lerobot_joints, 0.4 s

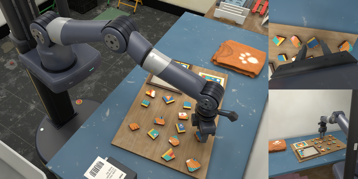R joints -11 79 24 3 72 -33, 739 142 45, 8 7 -99, 68 -74 0, 49. Torso joints 536. Base. Camera 844 -360 798, -44 49 -75, 75 67 0
{"j1.pos": -10.8, "j2.pos": 78.6, "j3.pos": 24.3, "j4.pos": 3.2, "j5.pos": 71.9, "j6.pos": -32.6, "grip.pos": 45, "t1.pos": 535.8, "forward.pos": 0.0, "left.pos": 0.0, "turn_left.pos": 0.0}

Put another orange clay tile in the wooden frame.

{"j1.pos": -10.9, "j2.pos": 79.5, "j3.pos": 24.3, "j4.pos": 3.3, "j5.pos": 70.9, "j6.pos": -32.6, "grip.pos": 45, "t1.pos": 535.8, "forward.pos": -0.2, "left.pos": 0.0, "turn_left.pos": 0.0}
